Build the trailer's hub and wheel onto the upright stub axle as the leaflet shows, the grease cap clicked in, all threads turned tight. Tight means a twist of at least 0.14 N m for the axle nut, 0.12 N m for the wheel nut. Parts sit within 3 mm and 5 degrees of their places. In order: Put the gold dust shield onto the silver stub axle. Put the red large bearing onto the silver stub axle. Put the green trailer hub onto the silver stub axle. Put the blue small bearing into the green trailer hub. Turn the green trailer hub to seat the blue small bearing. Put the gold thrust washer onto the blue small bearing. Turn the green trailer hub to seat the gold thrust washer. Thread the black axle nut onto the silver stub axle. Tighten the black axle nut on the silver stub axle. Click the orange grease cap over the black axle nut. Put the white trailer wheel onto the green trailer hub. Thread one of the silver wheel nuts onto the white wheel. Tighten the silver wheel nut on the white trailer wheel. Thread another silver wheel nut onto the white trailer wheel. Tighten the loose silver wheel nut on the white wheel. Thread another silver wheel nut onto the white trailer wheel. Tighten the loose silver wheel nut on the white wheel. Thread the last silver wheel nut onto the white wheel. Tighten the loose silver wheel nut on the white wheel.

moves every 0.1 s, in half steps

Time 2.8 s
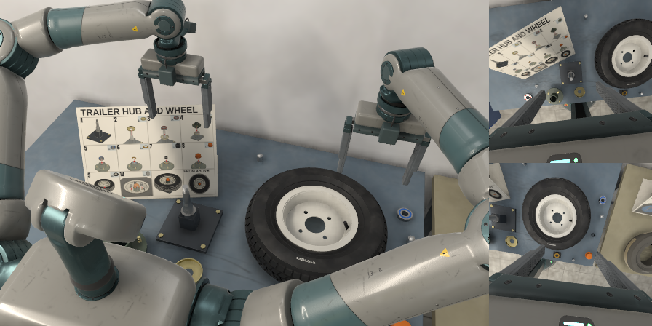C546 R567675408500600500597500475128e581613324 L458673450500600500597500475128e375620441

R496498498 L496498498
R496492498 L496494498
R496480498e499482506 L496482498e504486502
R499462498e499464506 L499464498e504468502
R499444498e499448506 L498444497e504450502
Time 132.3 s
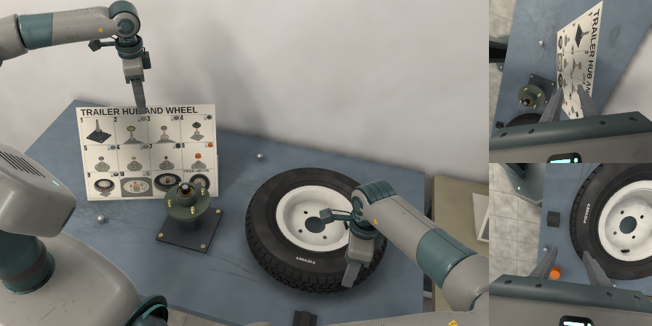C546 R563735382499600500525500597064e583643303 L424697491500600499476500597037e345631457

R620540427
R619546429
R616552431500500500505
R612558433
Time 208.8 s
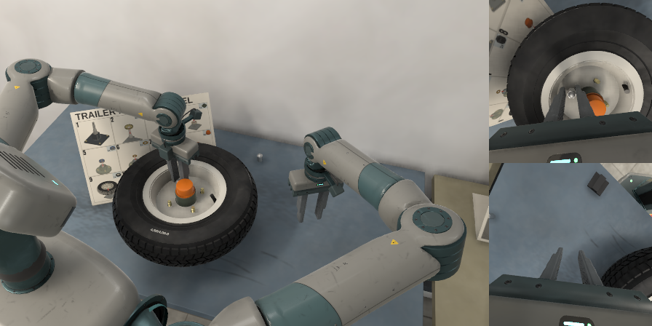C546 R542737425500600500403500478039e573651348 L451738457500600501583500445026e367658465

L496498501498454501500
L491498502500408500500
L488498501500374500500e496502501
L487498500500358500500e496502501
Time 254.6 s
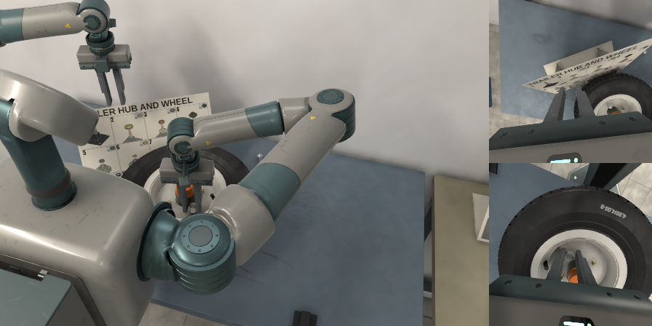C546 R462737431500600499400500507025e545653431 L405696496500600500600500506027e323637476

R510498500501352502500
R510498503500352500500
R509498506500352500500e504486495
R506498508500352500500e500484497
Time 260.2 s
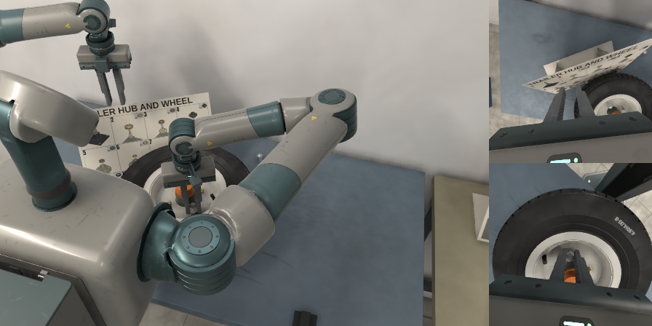C546 R462737431500600499401500490018e546653431 L405696496500600500600500506027e323637476

R489500498500650500500
R490500500500624500500
R494500499500580500500
R497500500500536500510
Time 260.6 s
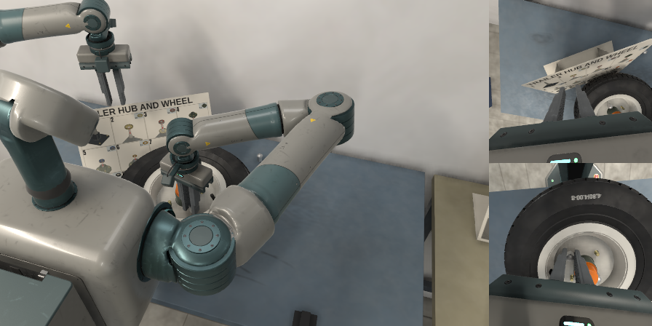C546 R461737431500600500414500551019e545656432 L405696496500600500600500506027e323637476

R499500498500512500507
hold
hold
R502498496500474500500
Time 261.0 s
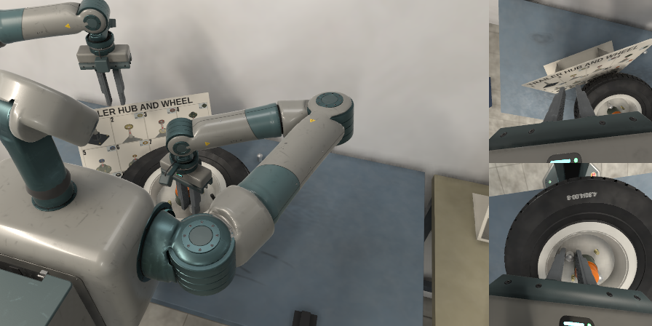C546 R461737431500600500415500553025e544656432 L405696496500600500600500506027e323637476

R506498495500430500500e505490496
R509498496500388500500e508486494
R512498496500364500500e510482493
R510498497500356500500e508484494
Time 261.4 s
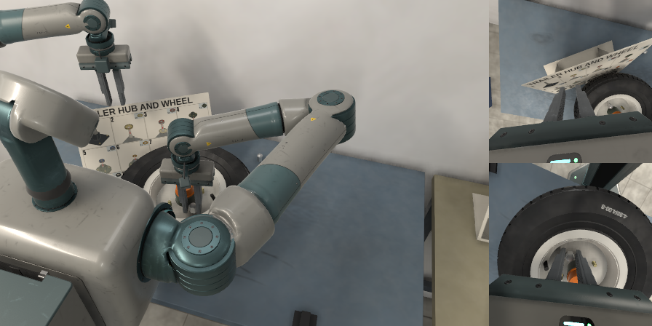C546 R462737431500600499400500507025e545654431 L405697496500600500600500506027e323637476

R510498500500352500500e508484494
R508500501500352500500e511484494
R508500504501350502500
R508496507501352502500
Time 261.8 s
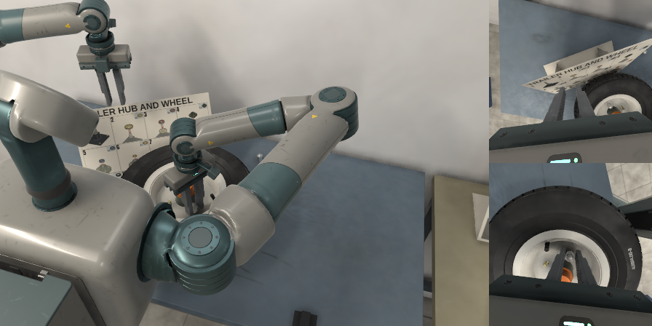C546 R464737431500600500428500431025e546652431 L405696496500600500600500506027e323637476

R506498508500352500500e505482496
R505498506500376500500
R502498503500420500500
hold
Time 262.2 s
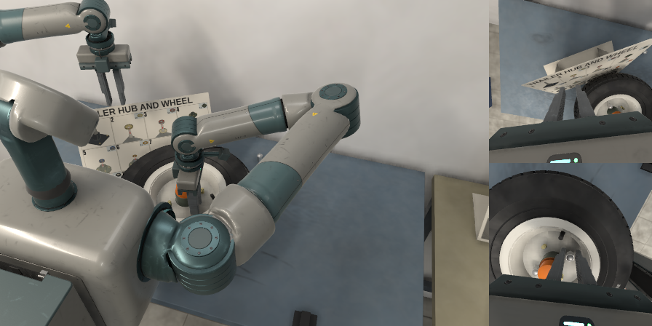C546 R464737433500600500494500400025e546649430 L405696496500600500600500506027e323637476

hold
hold
hold
R500500497500500500475
hold
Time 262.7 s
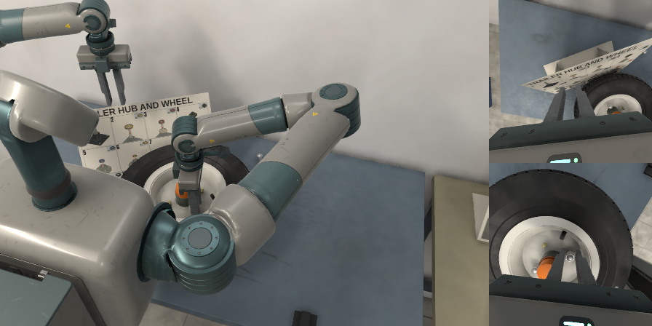C546 R464737433500600500496500400021e546649430 L405696496500600500600500506027e323637476

hold
hold
R500500497500508500500
R498500494500546500500
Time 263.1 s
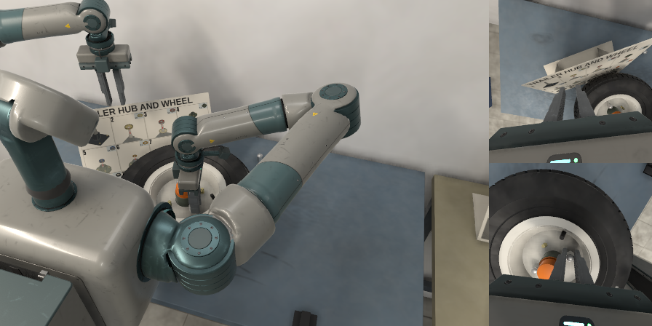C546 R464737433500600500496500400018e546649430 L405696496500600500600500506027e323637476

R498500491500592500500e500512500
R497500490500626500500e500516500
R494500489500642500500e497516502
R493500490500648500500e495518504
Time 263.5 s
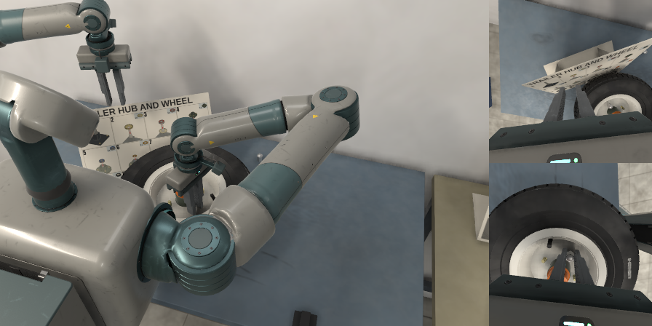C546 R464737432500600500441500419018e546651430 L405696496500600500600500506027e323637476

R491500492500648500500e494518505
R490500493500648500500e498520504
R489500496500648500500e498518504
R489500498500650500500e496516505
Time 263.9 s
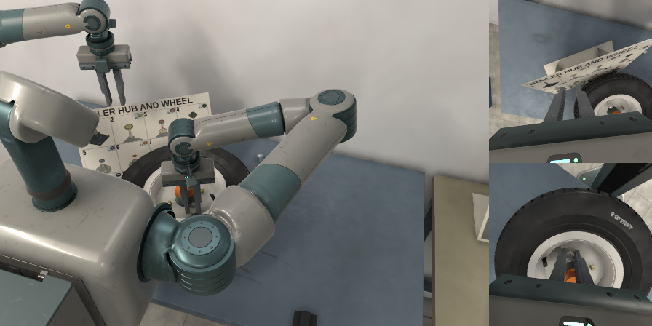C546 R462737431500600500401500490018e545654431 L405697496500600500600500506027e323637476

R490500500500642500500
R493500500500602500500
R497500500500558500510
R499500498500522500507
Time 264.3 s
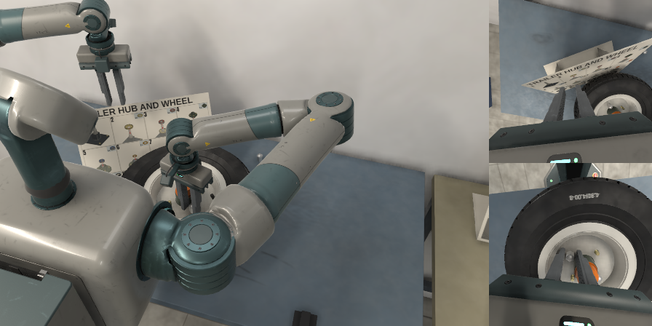C546 R461737431500600500415500552028e544656432 L405696496500600500600500506027e323636476

hold
hold
R500498497500492500500
R504498495500452500500
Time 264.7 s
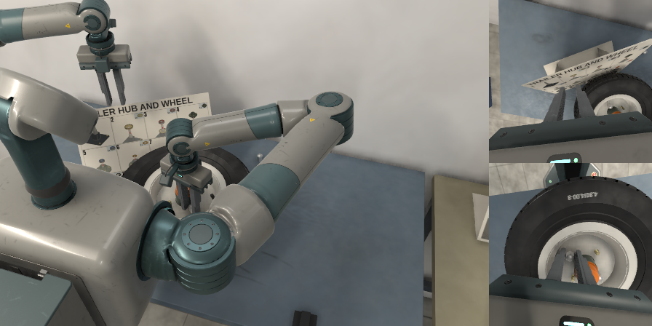C546 R461737431500600500414500552025e544656432 L405696496500600500600500506027e323636476

R506498495500408500500e506488495
R509498496500374500500e508482494
R510498497500358500500e510484493
R512498499500354500500e510482493
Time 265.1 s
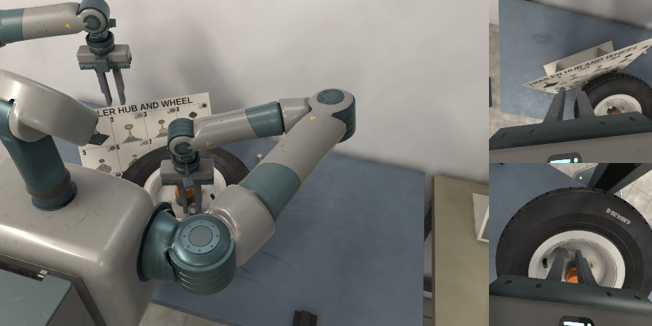C546 R462737431500600500401500486025e545654431 L405696496500600500600500506027e323637476

R511500502500352500500e510484493
R510498503500352500500e508482494
R508498507500350500500e506484495
R506498508500350500500e506488495
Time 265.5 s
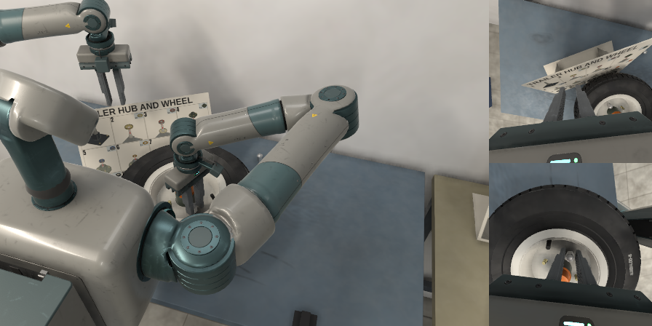C546 R464737432501600500444500417025e546651431 L405696496500600500600500506027e323637476

R505498506500358500500e506488495
R502498503500398500500e503492498
R501498502500444500475
hold
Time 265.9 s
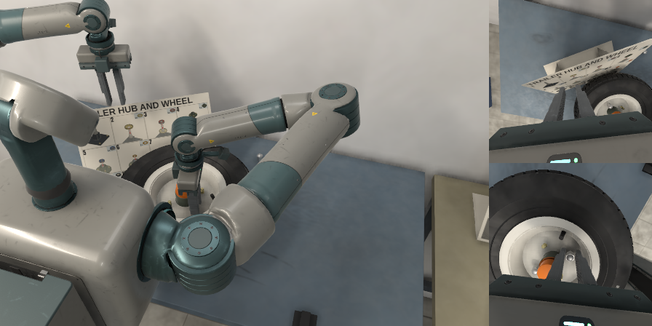C546 R464737433501600500495500400019e546649430 L405696496500600500600500506027e323637476

hold
R500500497
R500500497500508500500
R501500494500546500500
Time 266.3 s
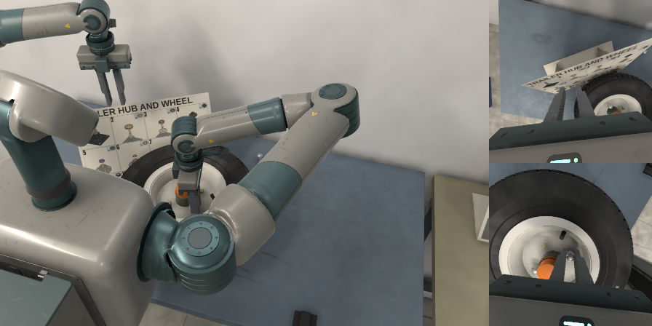C546 R464737433501600500494500400018e546649430 L405696496500600500600500506027e323637476

R498500491500590500500e504510499
R497500490500626500500e504514499
R494500489500642500500e501514502
R493500490500648500500e501520502
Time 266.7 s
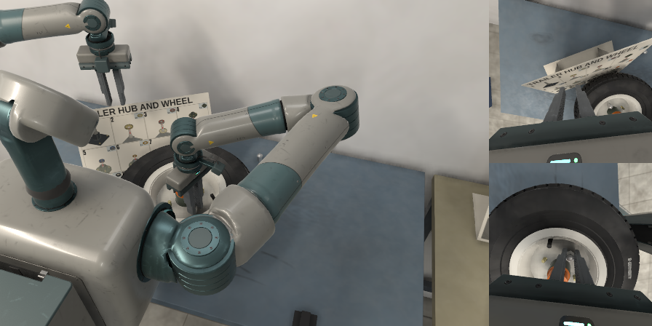C546 R464737432500600500441500419018e546651430 L405697496500600500600500506027e323637476

R491500492500648500500e500522503
R490500493500648500500e498520504
R489500496500648500500e498520504
R489500498500650500500e498518504
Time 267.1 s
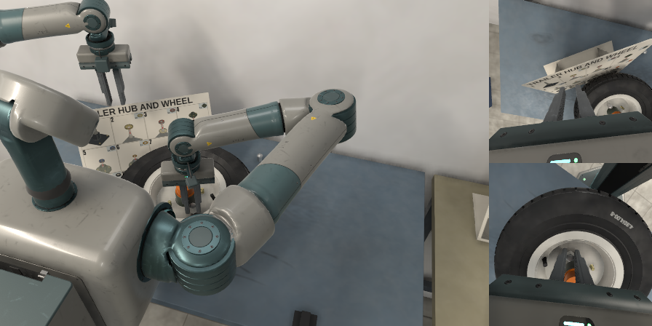C546 R462737431500600500400500500018e545654431 L405696496500600500600500506027e323637476

R490500500500642500500e495520504
R493500500500602500500e497514502
R496500498500556500500
R499500498500522500500
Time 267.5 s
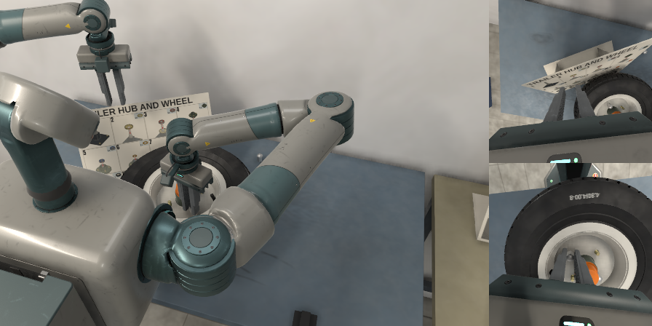C546 R461737431500600500415500552018e544656432 L405696496500600500600500506027e323637476

hold
hold
hold
R500500497500500500510
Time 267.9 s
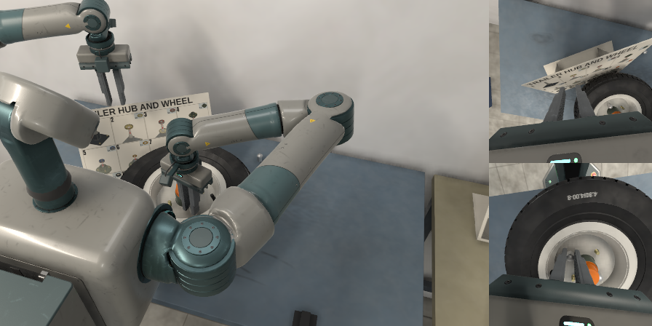C546 R461737431500600500415500553023e544656432 L405696496500600500600500506027e323637476

R500500497500500500507
hold
hold
R500498497500474500500
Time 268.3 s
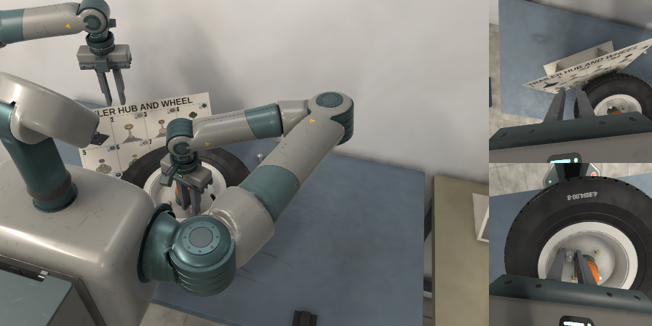C546 R461738431500600500415500553025e544656432 L405696496500600500600500506027e323637476

R505498496500430500500
R509498496500388500500e506486495
R512498496500364500500e510484493
R510498497501356502500e511478492
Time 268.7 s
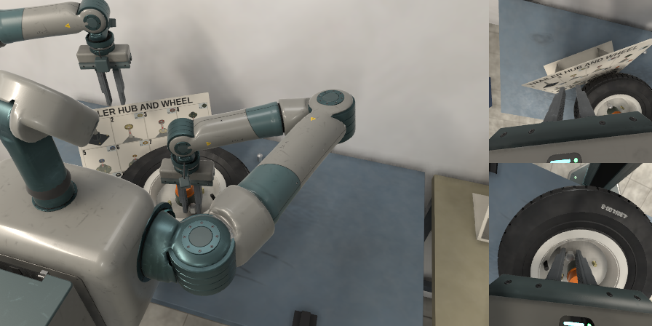C546 R462737431500600499400500507025e545654432 L405696496500600500600500506027e323637476

R510500500501352502500
R510498503500352500500
R508498504500350500500e506486495
R508498507500352500500e502484496
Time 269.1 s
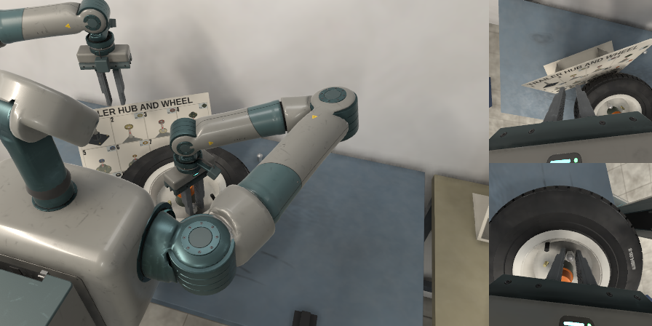C546 R464737432500600500436500423025e546652431 L405696496500600500600500506027e323637476

R505498506500352500500e505482496
R504500505500376500500e503488498
R502498503500420500500
R500498500500462500475
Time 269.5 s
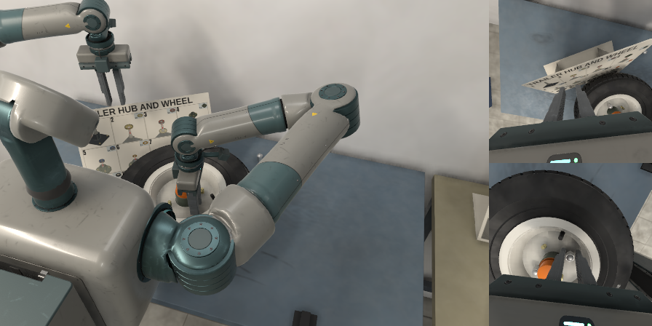C546 R464737433501600500491500400025e546649430 L405696496500600500600500506027e323637476

hold
hold
R500498497
R499498496500526500500
R500498493500570500500
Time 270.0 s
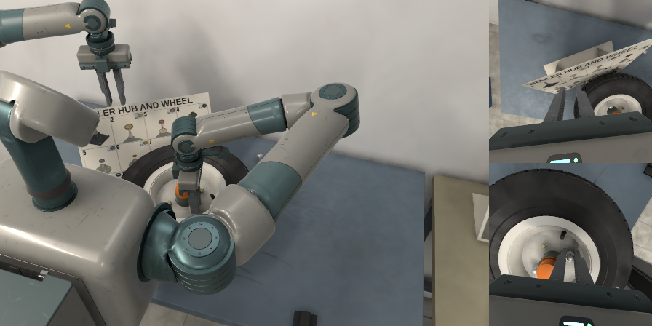C546 R464737433501600500494500400018e546649430 L405696496500600500600500506027e323637476

R497498490500612500500e504514499
R496500488500636500500e503512500
R494500489500646500500
R493500490500648500500
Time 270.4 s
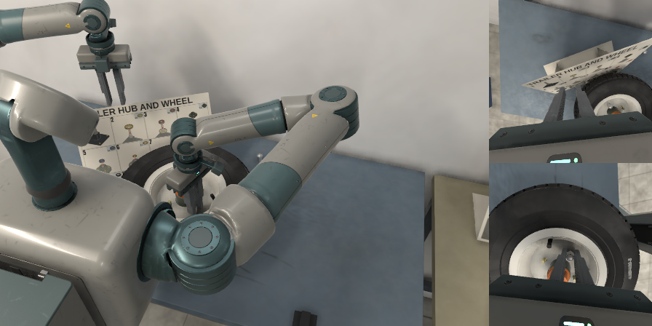C546 R464737432500600500433500426018e546651431 L405696496500600500600500506027e323637476

R490500493500648500500e498518504
R489498496500648500500e494516505
R489500496500648500500e494516505
R489500498500648500500e495522504
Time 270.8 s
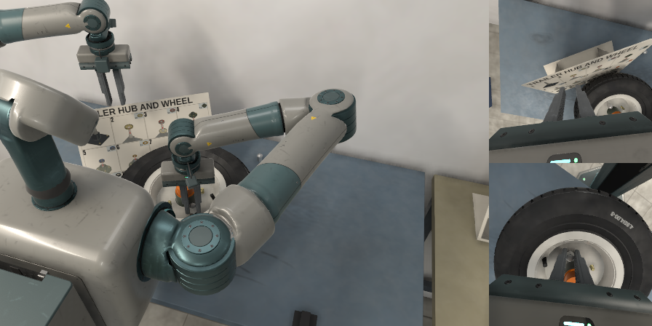C546 R462737431500600499400500500018e545654431 L405697496500600500600500506027e323637476

R490500500500624500500e500518503
R494498499500580500500
R497498500500538500510
R499498498500512500507
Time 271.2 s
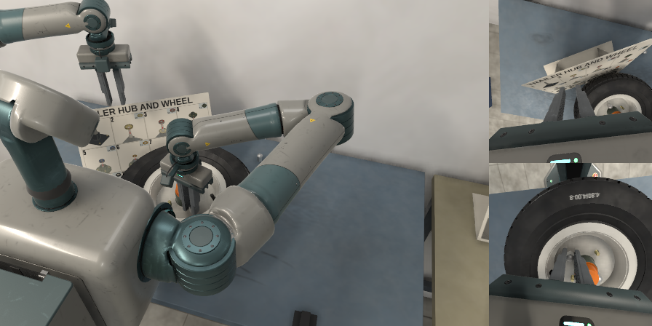C546 R461738431500600500414500551018e544656432 L405696496500600500600500506027e323637476

hold
hold
R502500496500474500500
R506500495500430500500
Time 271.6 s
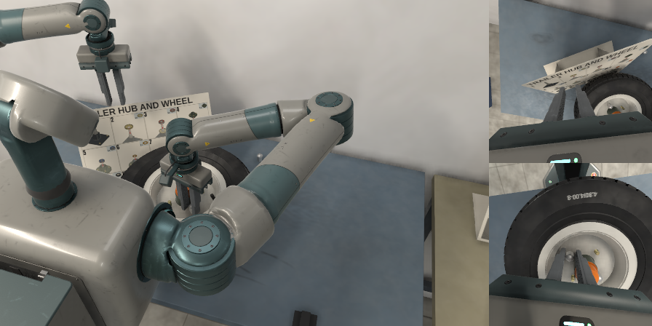C546 R461737431500600500414500551025e544656432 L405696496500600500600500506027e323637476

R509500496500388500500e506486495
R512498496500364500500e510484493
R512498499501356502500e508480491
R510498500501352502500e508486491
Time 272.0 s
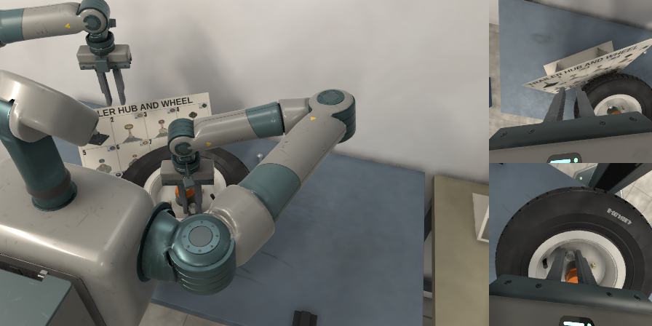C546 R463738431500600500401500486025e545654431 L405697496500600500600500506027e323637476

R510498503500352500500e508484494
R508498504500350500500e506484495
R508498507500352500500e506484495
R505498506500352500500e505486496
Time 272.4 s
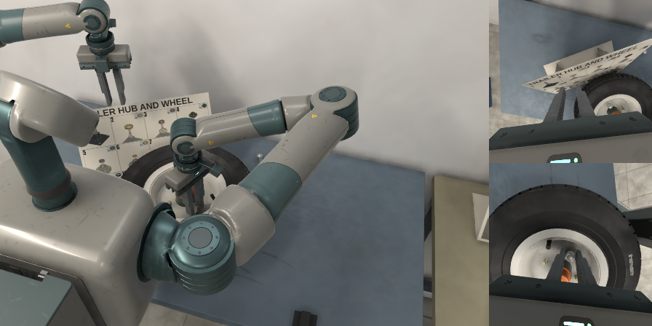C546 R464738432500600500444500417025e546651431 L405696496500600500600500506027e323637476

R504500505500376500500e503490498
R501498502500420500500
hold
hold
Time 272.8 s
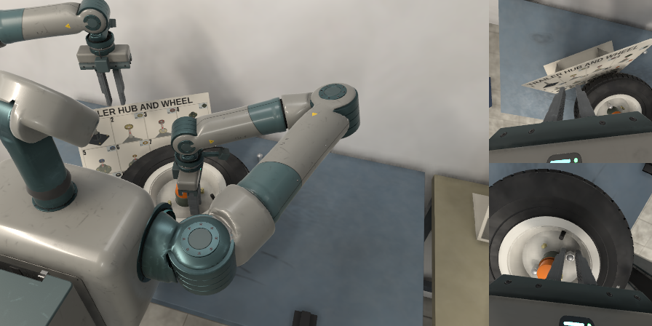C546 R464738433500600500494500400025e546649430 L405696496500600500600500506027e323637476

hold
hold
R502500499500500500475
hold
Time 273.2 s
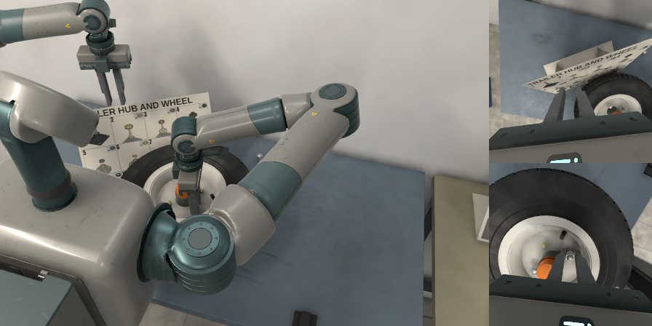C546 R464737433500600500496500400018e546649430 L405696496500600500600500506027e323637476

hold
hold
R500500497500508500500
R501500494500548500500
R498500491500592500500e500512500
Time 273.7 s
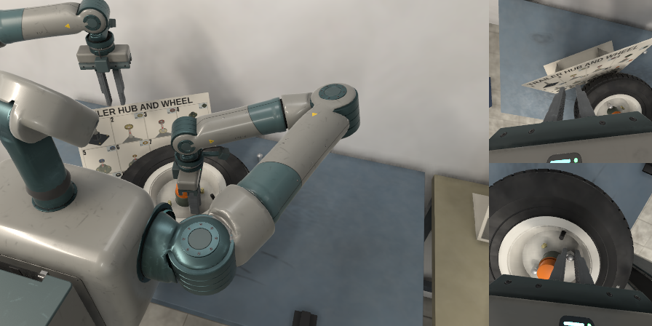C546 R464737433500600500490500400018e546650430 L405696496500600500600500506027e323637476

R497500490500626500500e504516499
R496500488500642500500e498514501
R493500490500646500500e501520502
R491500492500648500500e500518503
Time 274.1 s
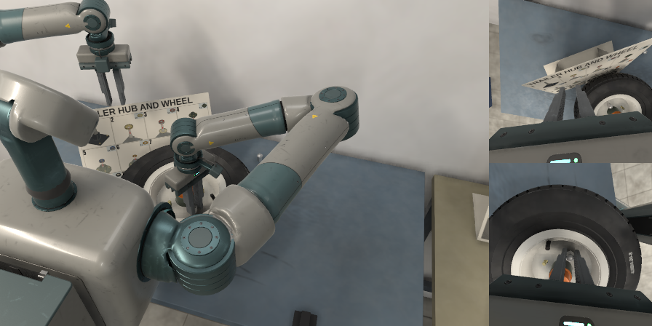C546 R464738432500600500433500426018e546652431 L405696496500600500600500506027e323637476

R490500493500648500500e498518504
R489500496500650500500e494520505
R490500497500650500500e495522504
R490500500500642500500e494518505
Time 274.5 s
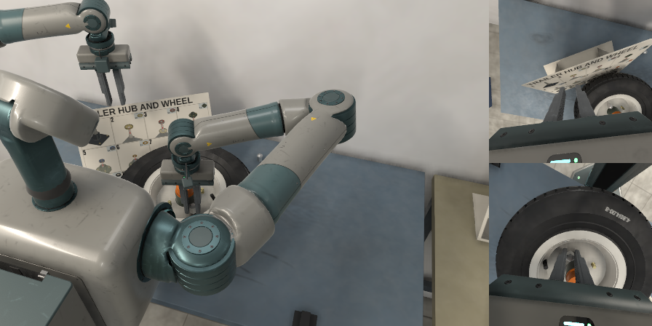C546 R462738431500600500401500511018e545655431 L405696496500600500600500506027e323637476

R493500500500602500500
R496500498500556500510
R499500498500522500507
R500498497500498500500
